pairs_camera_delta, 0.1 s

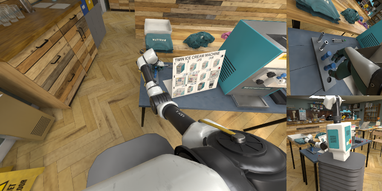R 106 -204 800, -3 55 83, 73 -56 39, 33, tips 15 23 125, 24 71 125, 6 71 125, -10 40 66, -21 39 59. Base. Head -20 52. Camera 1363, 3 -55 -84

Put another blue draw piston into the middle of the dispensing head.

position x=+0 y=+0 z=+0 grip=-2 thumb thumb_x=+0 thumb_y=+3 thumb_z=+0 index index_x=+0 index_y=-3 index_z=+0 middle middle_x=+0 middle_y=-2 middle_z=+0 ring ring_x=+0 ring_y=+0 ring_z=+0 little little_x=+1 little_y=+0 little_z=+0 | base forward=+0 left=+0 turn_left=+0.0
